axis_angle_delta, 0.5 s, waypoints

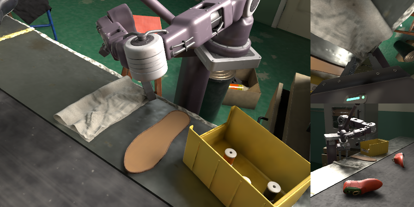R 55 -182 805, 4 37 -93, -100 9 -1, 46. Camera 756 -446 1380, -71 29 -64, 29 95 11

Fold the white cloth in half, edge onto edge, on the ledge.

position: 0.0 0.0 -0.7; rotation: 0.78 0.47 0.41 0.2; gripper: 3.2
